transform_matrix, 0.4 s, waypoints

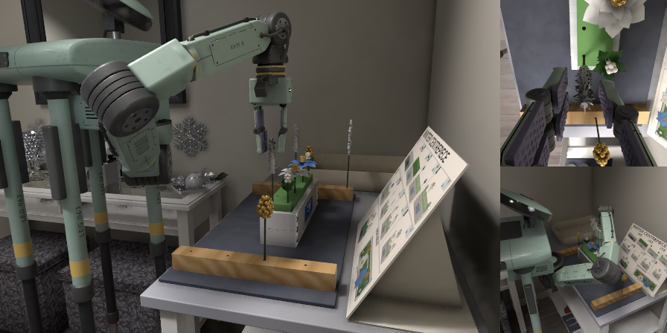R 538 66 238, 0 0 -100, 99 17 0, 30. Base. Camera 899 -707 383, -46 86 -22, 88 47 -3
matrix: -0.165 0.986 -0.001 0.538 0.986 0.165 0.003 0.066 0.003 -0.001 -1.000 0.238; gripper: 0.030
base: 0.000 0.000 0.000

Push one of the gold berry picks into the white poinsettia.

matrix: -0.166 0.986 -0.002 0.540 0.986 0.166 0.002 0.062 0.002 -0.001 -1.000 0.265; gripper: 0.046
